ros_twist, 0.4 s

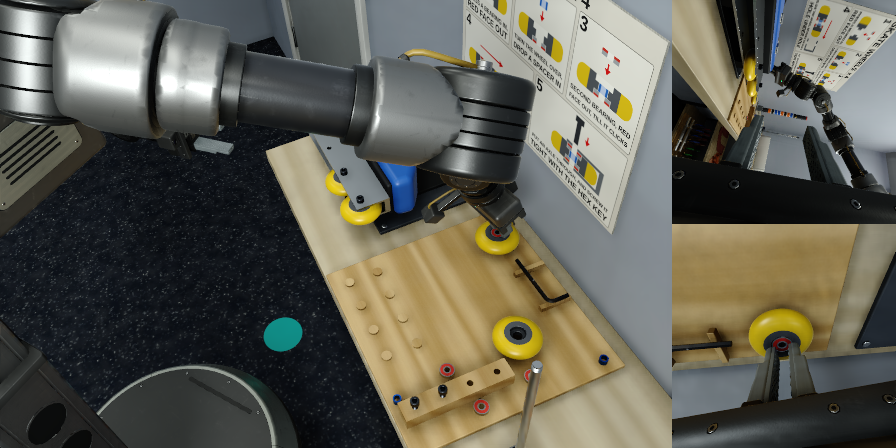R 496 -528 786, 31 -16 -94, 46 89 0, 12. L 408 -39 882, 13 -99 0, -1 0 100, 46. Camera -185 -747 1605, 52 43 -74, 51 -85 -13

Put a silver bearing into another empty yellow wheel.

right_twist: {linear: {x: -0.004, y: 0.002, z: 0.032}, angular: {x: 0.01, y: 0.01, z: 0.41}}
right_gripper: {position: 0.052}
left_twist: {linear: {x: 0.000, y: 0.000, z: 0.000}, angular: {x: 0.00, y: 0.00, z: 0.00}}
left_gripper: {position: 0.046}
